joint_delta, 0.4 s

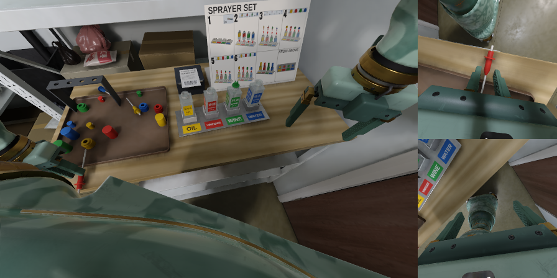R joints 121 43 -95 122 -107 109 -137, 398 -156 201, -1 0 -100, 0 -100 0, 110. L joints 116 142 -112 135 127 -114 -122, 146 448 36, -2 -29 -96, -44 86 -25, 28. Torso joints 277. Base. Head 18 60. Camera 155 21 455, 48 15 -87, 31 -95 0

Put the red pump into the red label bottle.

R495500500500496499501500 L492499467499452546475500 T502 B500500500
